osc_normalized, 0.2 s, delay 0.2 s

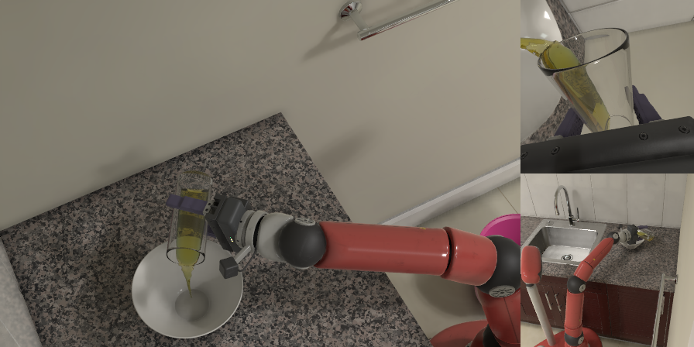R 684 137 155, 98 -8 -19, 19 6 98, 62. Camera 283 784 1417, 20 -51 -84, -95 -32 -3

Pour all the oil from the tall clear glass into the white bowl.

[-0.006, 0.037, 0.020, -0.156, -0.052, 0.000, 0.06]
